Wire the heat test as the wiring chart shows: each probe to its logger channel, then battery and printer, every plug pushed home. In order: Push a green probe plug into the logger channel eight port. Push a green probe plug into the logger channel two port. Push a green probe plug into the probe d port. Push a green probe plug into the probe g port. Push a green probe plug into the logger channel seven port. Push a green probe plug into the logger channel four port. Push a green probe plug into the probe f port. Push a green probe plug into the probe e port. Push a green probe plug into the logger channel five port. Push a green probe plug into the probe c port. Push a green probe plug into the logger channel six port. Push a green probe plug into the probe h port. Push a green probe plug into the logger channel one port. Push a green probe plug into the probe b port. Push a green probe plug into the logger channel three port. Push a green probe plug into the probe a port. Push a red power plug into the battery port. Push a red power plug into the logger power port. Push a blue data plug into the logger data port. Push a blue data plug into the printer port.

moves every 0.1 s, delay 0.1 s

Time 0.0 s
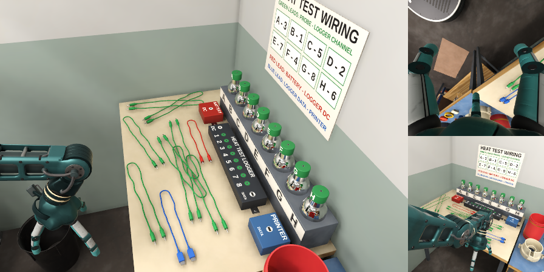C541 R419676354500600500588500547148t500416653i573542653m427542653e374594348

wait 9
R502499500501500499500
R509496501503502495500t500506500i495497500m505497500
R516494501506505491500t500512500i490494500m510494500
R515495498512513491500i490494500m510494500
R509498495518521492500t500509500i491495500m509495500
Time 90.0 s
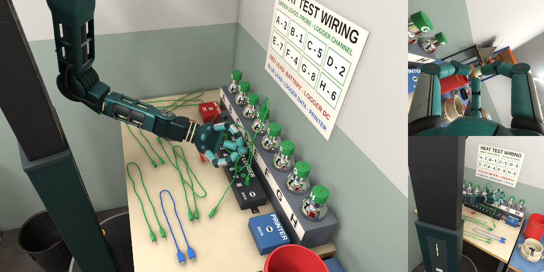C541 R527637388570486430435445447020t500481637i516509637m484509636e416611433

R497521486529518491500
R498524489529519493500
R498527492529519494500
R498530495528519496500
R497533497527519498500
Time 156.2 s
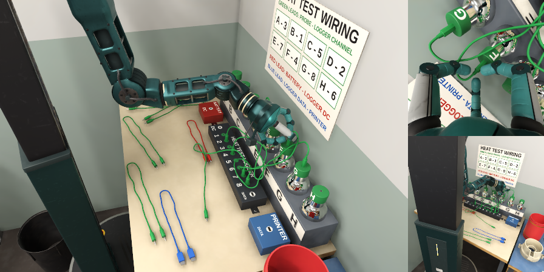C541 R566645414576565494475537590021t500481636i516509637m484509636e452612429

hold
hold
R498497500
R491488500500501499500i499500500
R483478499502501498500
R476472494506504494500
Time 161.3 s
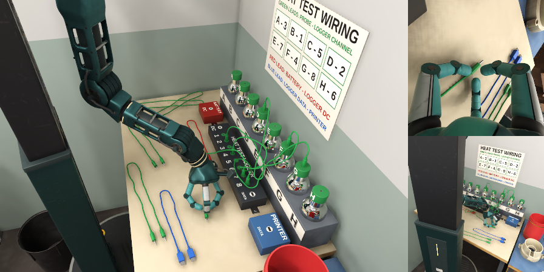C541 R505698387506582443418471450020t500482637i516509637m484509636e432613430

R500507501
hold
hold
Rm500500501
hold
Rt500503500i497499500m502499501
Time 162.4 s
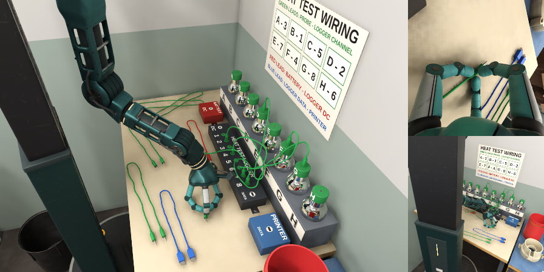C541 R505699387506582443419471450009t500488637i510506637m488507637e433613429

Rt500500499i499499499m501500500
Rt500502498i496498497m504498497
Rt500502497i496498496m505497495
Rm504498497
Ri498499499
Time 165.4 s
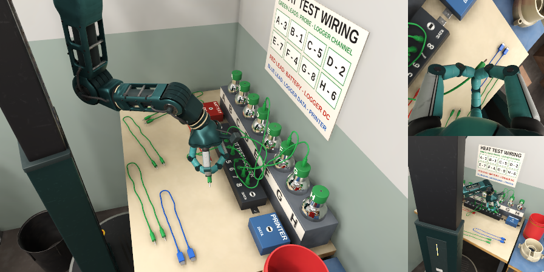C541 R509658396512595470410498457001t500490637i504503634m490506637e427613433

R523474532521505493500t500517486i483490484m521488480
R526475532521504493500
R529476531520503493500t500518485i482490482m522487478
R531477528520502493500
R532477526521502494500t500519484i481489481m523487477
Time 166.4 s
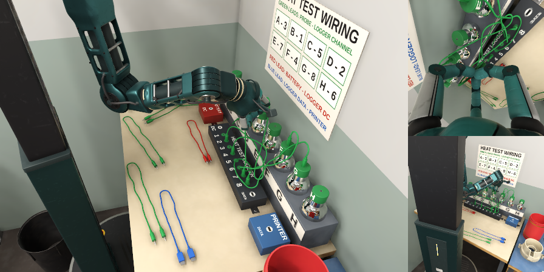C541 R541633428529583547408538489001t500490637i504502634m491505637e450612423

R535494515524506503500i478487477
R536503514519505502500t500522481m526485472
R534512511512503501500
R526519508506502501500
R517520505t500522480i478487476m526485471
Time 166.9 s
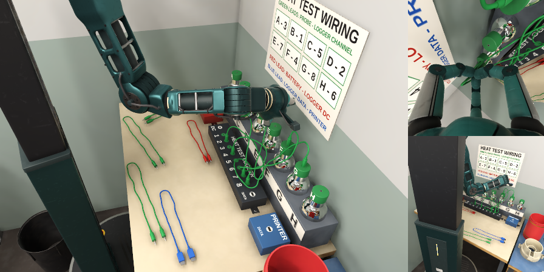C541 R559637436529567568406534506000t500490638i504502635m491505638e463609419

R507514502
hold
R499501500t500521481i479488477m525486473
Rt500518485i483490483m521488479
Rt500517486i483490484m520488480
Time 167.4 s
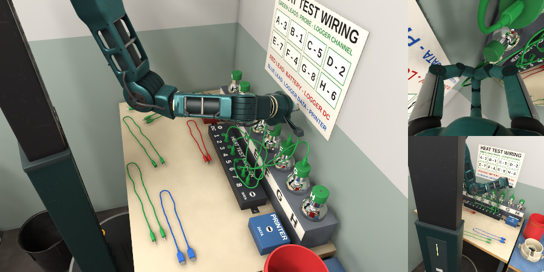C541 R560639436530567568407535507000t500490638i504502635m491505638e464609419

hold
R500502500
R500504500
R500506500
R500506500
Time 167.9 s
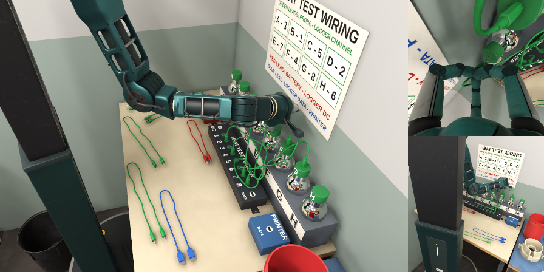C541 R560641436530567568407535507000t500490638i504502635m491505638e464609419

R500507500
R500509500
R500506500
Rt500518485i482490483m522488479
Rt500520483i480489480m524486476
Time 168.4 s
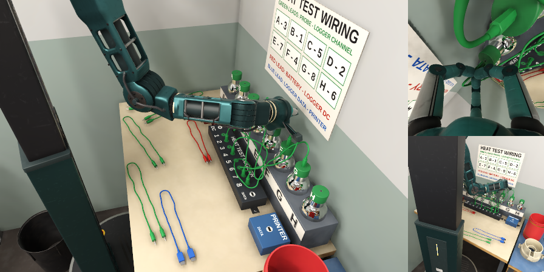C541 R560643436530567568407535507000t500490638i504502635m491505638e464609419

Rt500522481i479488477m525485473
R500503500t500522480i478487475m526485471
R500506500
R500509500
R499512500
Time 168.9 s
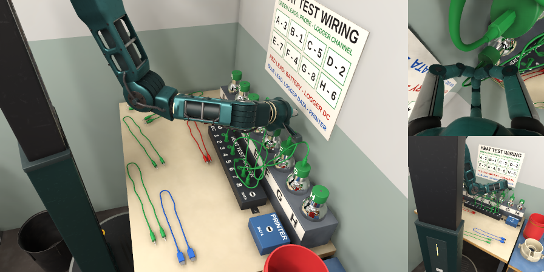C541 R560644436530567568407535507000t500490638i504502635m491505638e464608419

R499514500
R500513501
hold
R500506500
R500502500
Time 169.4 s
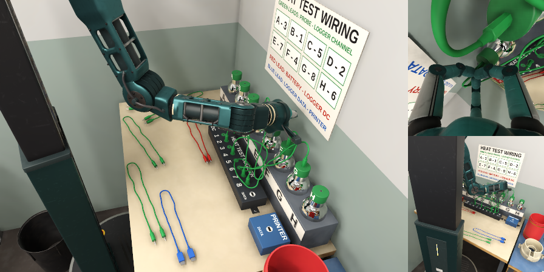C541 R560646436530567568407536507000t500490638i504502635m491505638e464608419

R500500500
R500498500
hold
Rt500521481i479488477m525486473
R500498500
Rt500522480i478487475m526485471
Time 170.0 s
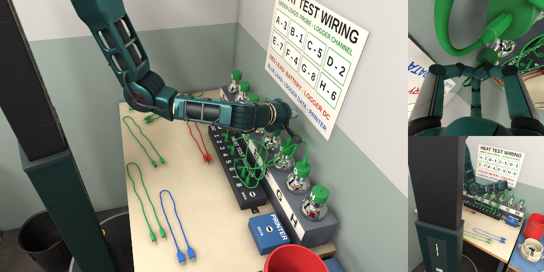C541 R560645436530568567406535506000t500490638i504502635m491505638e464609419

Ri478487476
Rt500516486i485491484m520489480
Rt500503495i499500496m506497492
Rt500493498i510506501m495503498
Rt500491499i512507502m493504499
Rt500490500m492505500
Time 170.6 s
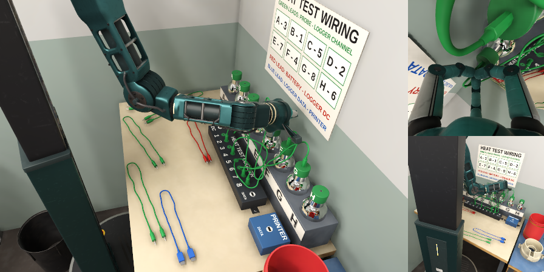C541 R560645436530567568407535507006t500487636i508504634m490506635e464609419

Rt500496501m495503501
Rm499501500
Rt500501500
hold
hold
hold
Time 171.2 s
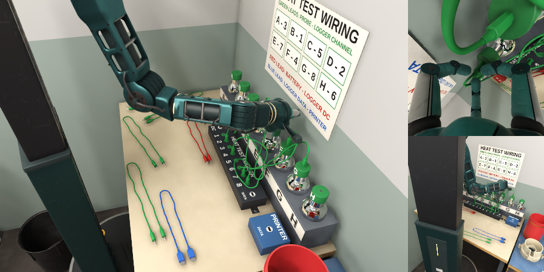C541 R560645436530567568407535507021t500481636i516509637m484509636e464609419

R499497499
R495488493499499499500
R491479488496497497500
R484477489490492495500
R479478493483487492500
R476483497477484490500
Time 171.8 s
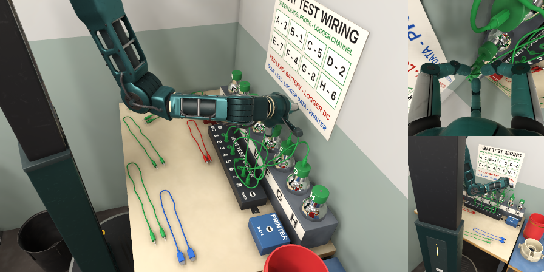C541 R554636431529574560410542491021t500481636i516509637m484509636e461610419

R476488500474481488500
R477492502473480488500
R478494502472479488500
R478497503472479489500
R479499504472478489500
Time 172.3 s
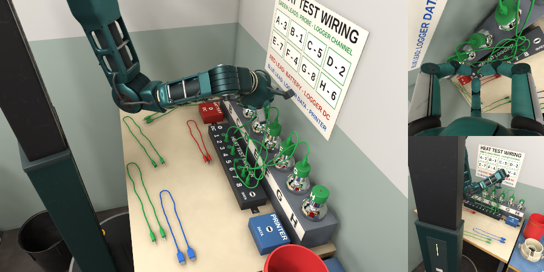C541 R543632430531590531430544443021t500481636i516509637m484509636e453612423

R480501506473477490500
R480504508473476491500
R480506509474476492500
R481508511475475493500
R481511512476474494500
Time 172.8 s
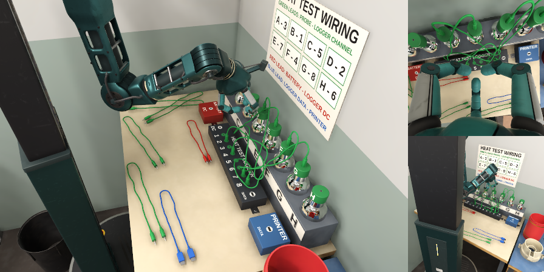C541 R532633433542591500471514405021t500481636i516509637m484509636e443613427

R481513513476473495500
R481515514477473496500
R481516515479473497500
R481517514480472497500
R481517514480471498500
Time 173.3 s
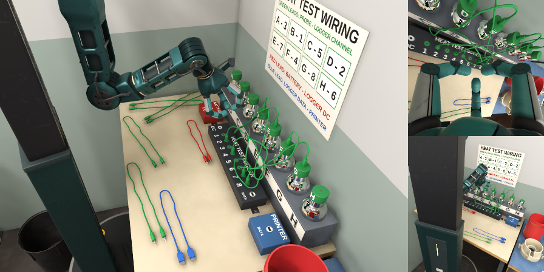C541 R522641440554583487520472406021t500481636i516509637m484509636e432613428

R481518513480471499500
R481518512481471499500
R481518511482470499500
R482517511482469499500
R482516510482469500500
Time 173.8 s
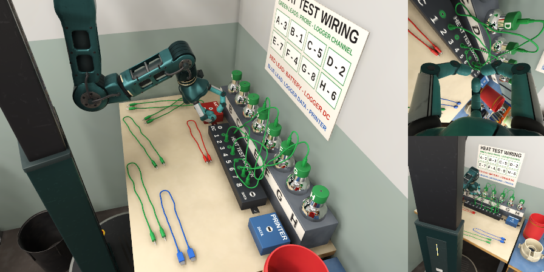C541 R512650447564577491561442446021t500481636i516509637m484509636e424613424

R482516508483469500500
R483516507483469500500
R483515507483468501500
R484514506483468501500
R485514504483468502500
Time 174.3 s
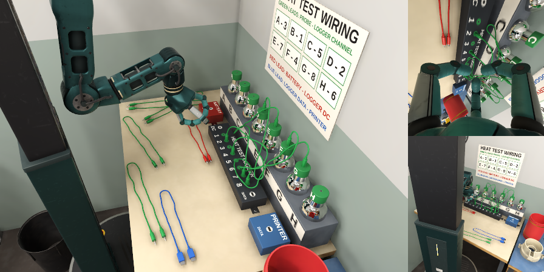C541 R502659451565575505575434509021t500481636i516509637m484509636e420611418

R487512503482467502500
R488511503482466502500
R488511502483467503500
R489510501482467504500
R489509500482467505500
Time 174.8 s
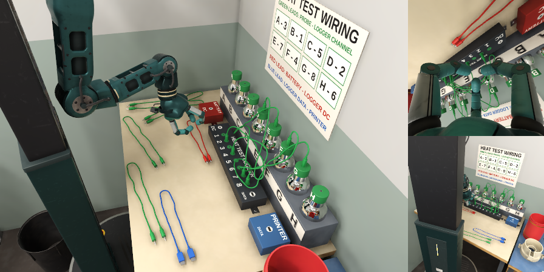C541 R494666453553583518547454575021t500481636i516509637m484509636e420611415

R489508500482467506500
R489508500482467507500
R489507501482467508500
R488507501483467509500
R487506501483467509500
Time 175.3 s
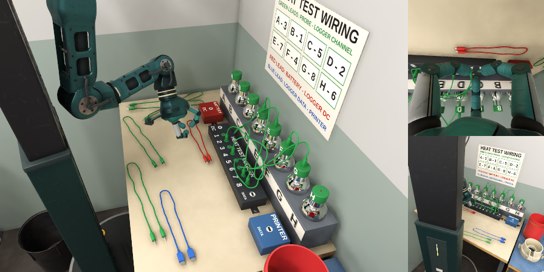C541 R488670453533593515500484599021t500481636i516509637m484509636e424611414

R486506500483467509500
R486505500485470509500
R491503500491481506500
hold
hold
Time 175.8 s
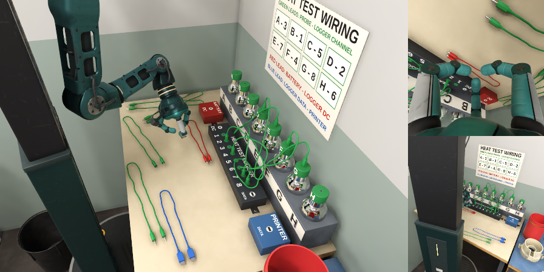C541 R482673453515599503455504589021t500481636i516509637m484509636e426612414

R500500500
R499500500499498501500
R493502501494486504500
R486505502488474508500
R482506502486468510500
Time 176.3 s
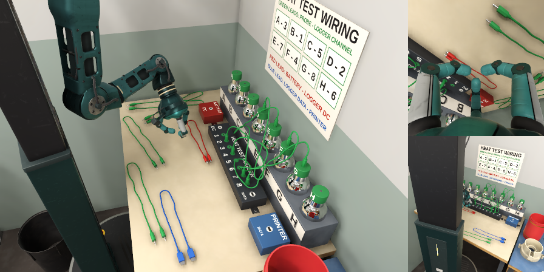C541 R480673453510599499442507581021t500481636i516509637m484509636e427612413

R482506502486467510500
R481506500486467510500
R480506500487467510500
R481506499487467510500
R481507499487466509500
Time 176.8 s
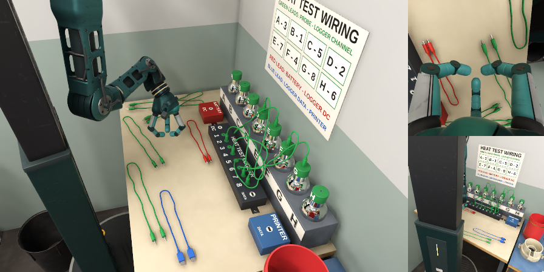C541 R469676452500597475405508530021t500481636i516509637m484509636e431612410

R482508498488466509500
R483508497488466509500
R484509497488466508500
R485510496488466507500
R486511494488466507500
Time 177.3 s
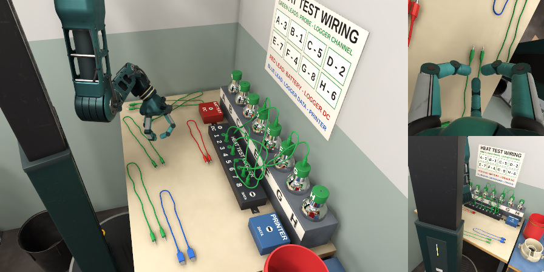C541 R460681450510588454406493466021t500481636i516509637m484509636e437611407

R488512494488467507500
R490513494489470506500
R492514494491474505500
R495515493493480504500
R497515494495486503500
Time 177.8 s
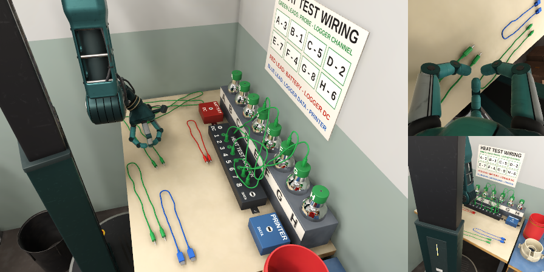C541 R455687447530580447440473425021t500481636i516509637m484509636e443610405

R499510496498493502500
hold
hold
hold
hold
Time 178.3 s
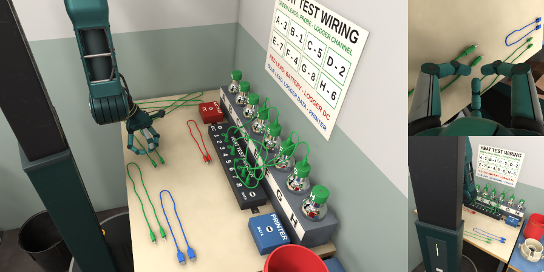C541 R455691445533579448448469420021t500481636i516509637m484509636e444610405

R500500496497506508500
R501500491494512515500
R502500490493515518500
R502500490493514518500
R502501490493514518500
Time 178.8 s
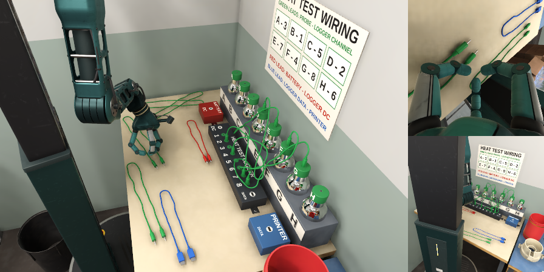C541 R455691441502577436444448435021t500481636i516509637m484509636e433611407

R502502490493513517500
R501504494496508510500
R500506498498503503500
R500507499
R501507500
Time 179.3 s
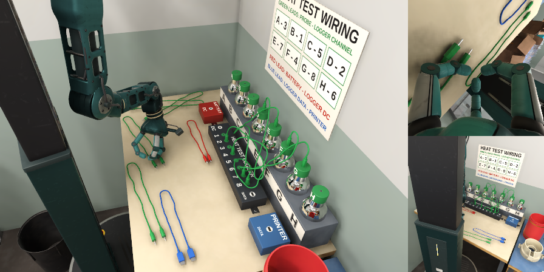C541 R454693438481571432446435447021t500481636i516509637m484509636e430612414

R502505502
R504502505
R505501507
R505501507501499499500
R503503504503494493500t500498502
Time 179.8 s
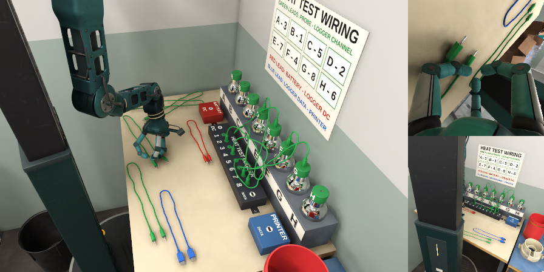C541 R456695441484573433445437445020t500482636i516509637m484509636e431613416

R501504500505489486500
R500505498507487482500
R500505497507486482500
R500506498507486482500
R500506498507488483500
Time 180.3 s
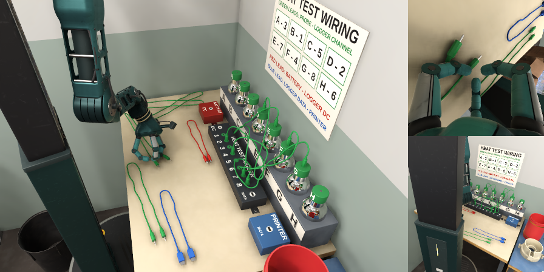C541 R457697440521579442444461427020t500482636i516509637m484509636e438610405

R501507498505493490500t500498501
R501506498
R500505498499500500500
Rt500495505
Rm500500501
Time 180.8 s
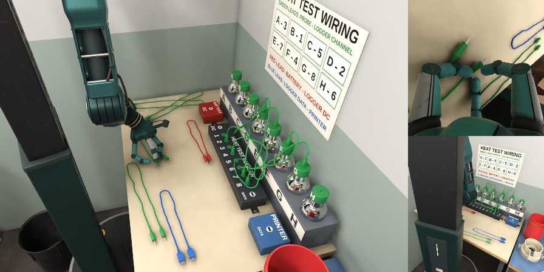C541 R458698441533579448447470421018t500484633i516509637m485509636e442610404

Rt500494506
hold
Rt500493507m499501501
hold
Rt500492508
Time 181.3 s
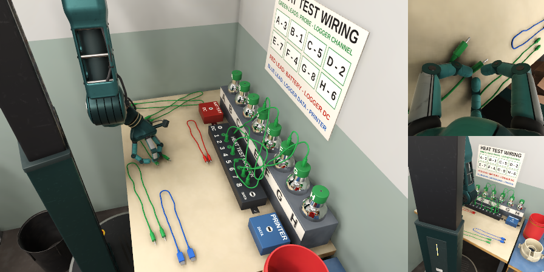C541 R458698441533579448447470421019t500484634i516509637m485509636e442610404

hold
Rt500491508
hold
R502503497499505501500t500490509
R504501499499514501500
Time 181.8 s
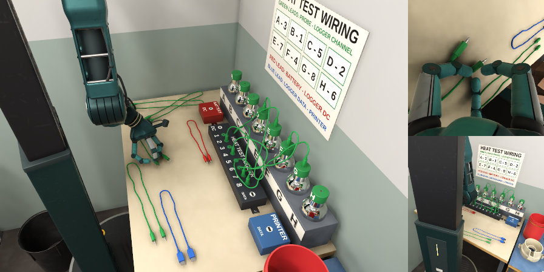C541 R458698441532579448445470422019t500483635i516509637m484509637e442610404

R505502500499515500500t500490509
R503503500499508500500t500496503
R502504499t500496502
Rt500496502
Rt500496502
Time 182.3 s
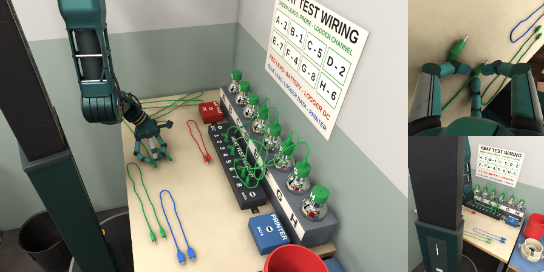C541 R459698441525579444436470430021t500480639i516509637m484509637e439611407

Rt500496501
Rm500500499
Rt500506499i495497500m504497500
R501503499499501500500t500507498
hold
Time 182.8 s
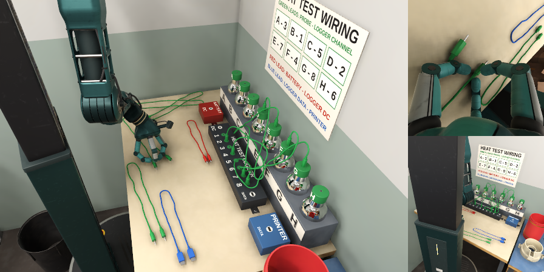C541 R459699442524579444435470430015t500484638i513508637m487508636e438611407

Rt500506499i495497500m504498501
Rt500505500i495497500m504498501
Ri495497500m504498500
Rt500500499i499499499m501500499
Rt500502497i497498497m503498497
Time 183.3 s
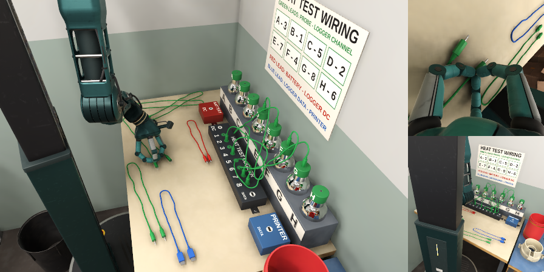C541 R459699442524579444435470430005t500489638i509505637m489506638e438611407

Rt500504496i495497496m506497495
Rt500506496i494496496m507496495
Ri495497497
hold
Ri496498497m507496495
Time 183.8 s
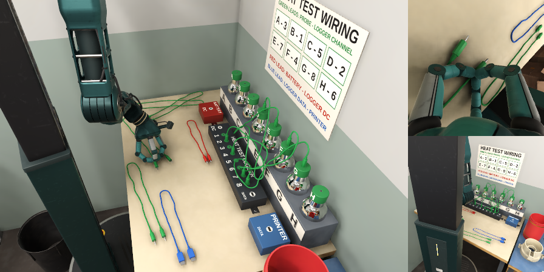C541 R459699441524579444435469430002t500490636i506503634m490506636e438611407

hold
hold
R501499499t500510493i490494492m513492490
R501495499t500516487i483490483m520488481
R500492499t500518485i481489480m523487477
R500491499t500515488i484491485m519489482
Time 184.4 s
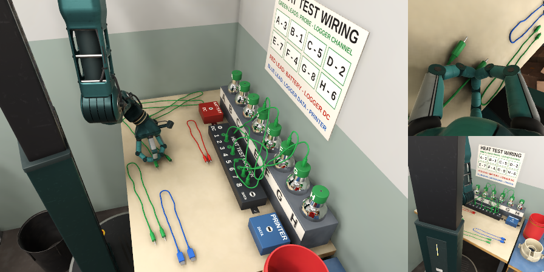C541 R459697441524579443435469430001t500490636i505503634m491505636e438611406

R500489500i485491487m519489483
R500487500i485491486
R500485500
R500485500m519489482
R500491500
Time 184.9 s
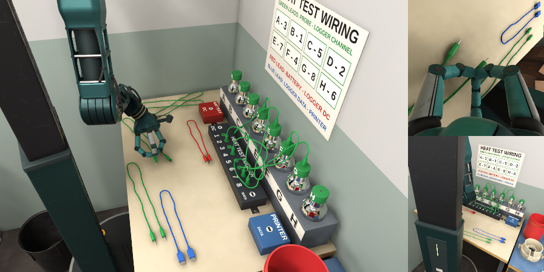C541 R459690441524579443435470430001t500490637i505503634m491505637e439610403

hold
R500500500
Rt500515488
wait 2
R503489500501503497500
R507478500503508494500
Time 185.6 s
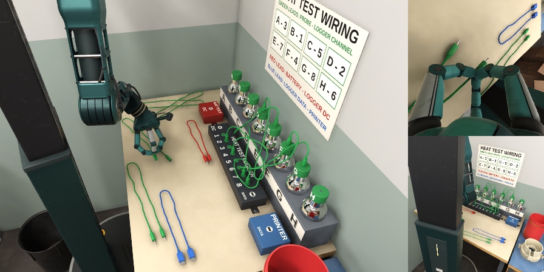C541 R459689441524579443435470431000t500490637i505503634m491505637e439610402

R513476498505514490500
R518479497507519486500t500517486i482490482m521488479
R521482496509523482500t500519484i480489479m523487476
R522485495510525480500t500521482i478488477m525486473
R522486495511525478500
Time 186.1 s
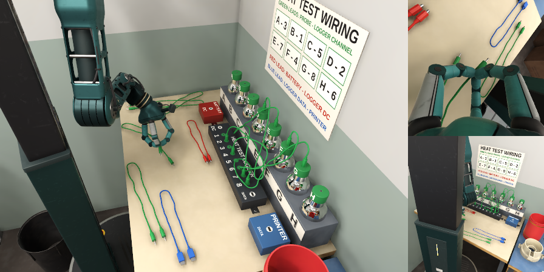C541 R468677440525580446411497454000t500490637i505503634m491505637e435609401

R522486494511525477500
R522486493512524477500i478487476
R522487493513524478500
R523488493514523478500
R525488494514521477500
